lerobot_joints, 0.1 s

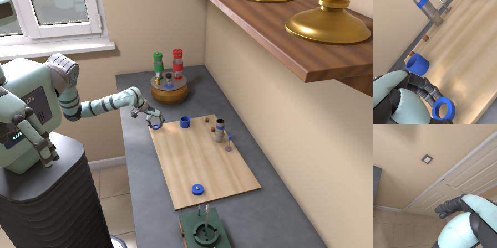R joints 124 67 -70 69 135 -121 73, 496 -262 632, 0 0 -100, 100 0 0, 81, tips 13 -10 103, 18 89 104, 3 90 105. L joints -23 13 34 124 45 -86 34, 239 502 34, 0 0 -100, -81 -58 0, 28, tips 13 -18 104, 20 -59 105, 6 -58 105. Torso joints 353. Base. Camera 841 -446 920, -33 71 -62, 91 42 0
{"right_j1.pos": 123.8, "right_j2.pos": 66.8, "right_j3.pos": -70.4, "right_j4.pos": 69.1, "right_j5.pos": 134.9, "right_j6.pos": -121.0, "right_j7.pos": 72.5, "right_grip.pos": 100, "right_thumb_x.pos": 12.6, "right_thumb_y.pos": -10.3, "right_thumb_z.pos": 103.3, "right_index_x.pos": 17.8, "right_index_y.pos": 89.0, "right_index_z.pos": 104.3, "right_middle_x.pos": 3.4, "right_middle_y.pos": 89.6, "right_middle_z.pos": 105.3, "left_j1.pos": -22.8, "left_j2.pos": 13.3, "left_j3.pos": 34.2, "left_j4.pos": 123.8, "left_j5.pos": 45.3, "left_j6.pos": -86.3, "left_j7.pos": 34.5, "left_grip.pos": 35, "left_thumb_x.pos": 12.6, "left_thumb_y.pos": -17.8, "left_thumb_z.pos": 104.2, "left_index_x.pos": 20.3, "left_index_y.pos": -58.8, "left_index_z.pos": 105.3, "left_middle_x.pos": 5.6, "left_middle_y.pos": -58.1, "left_middle_z.pos": 104.9, "t1.pos": 352.5, "forward.pos": 0.0, "left.pos": 0.0, "turn_left.pos": 0.0}

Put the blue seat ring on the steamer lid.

{"right_j1.pos": 123.8, "right_j2.pos": 66.7, "right_j3.pos": -70.4, "right_j4.pos": 69.1, "right_j5.pos": 134.8, "right_j6.pos": -121.0, "right_j7.pos": 72.5, "right_grip.pos": 100, "right_thumb_x.pos": 12.6, "right_thumb_y.pos": -10.3, "right_thumb_z.pos": 103.3, "right_index_x.pos": 17.8, "right_index_y.pos": 89.0, "right_index_z.pos": 104.3, "right_middle_x.pos": 3.4, "right_middle_y.pos": 89.6, "right_middle_z.pos": 105.3, "left_j1.pos": -19.7, "left_j2.pos": 17.7, "left_j3.pos": 36.7, "left_j4.pos": 122.5, "left_j5.pos": 49.9, "left_j6.pos": -91.3, "left_j7.pos": 37.1, "left_grip.pos": 16, "left_thumb_x.pos": 13.6, "left_thumb_y.pos": -29.8, "left_thumb_z.pos": 102.4, "left_index_x.pos": 19.2, "left_index_y.pos": -52.7, "left_index_z.pos": 104.3, "left_middle_x.pos": 5.6, "left_middle_y.pos": -53.9, "left_middle_z.pos": 103.7, "t1.pos": 352.5, "forward.pos": 0.0, "left.pos": -0.1, "turn_left.pos": 0.0}
